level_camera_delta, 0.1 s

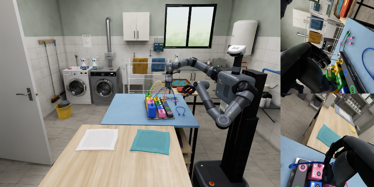R 272 479 1445, -1 100 -2, -28 -2 -96, 0, tips 18 39 108, 25 54 109, 6 45 63, -14 43 56. L 426 526 1444, -61 76 22, -3 26 -97, 45, tips 17 -16 124, 26 -78 125, 6 -78 125, -15 -78 121. Base. Camera 736, 0 34 94, 100 0 0

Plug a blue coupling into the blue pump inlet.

R504518505501497499500t500506497i500495497m500500501r500500500 L500500500500500500501t500500500i500500500m500500500r500500500 B500500500
